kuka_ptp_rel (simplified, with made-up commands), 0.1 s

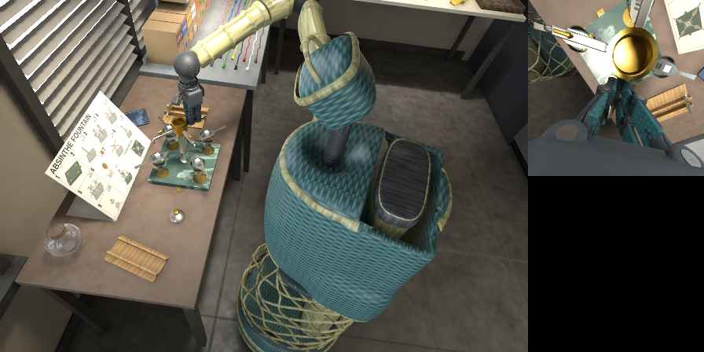R joints 136 47 49 123 113 72 0, 601 -199 1001, 0 0 -100, 88 -48 0, 11. Torso joints 571. Base. Camera 34 593 1869, 19 -59 -78, -92 -39 7

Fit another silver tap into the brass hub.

PTP_REL {A1 0.00, A2 0.02, A3 -0.03, A4 0.08, A5 -0.04, A6 -0.04, A7 0.07}
GRIP(34.4)
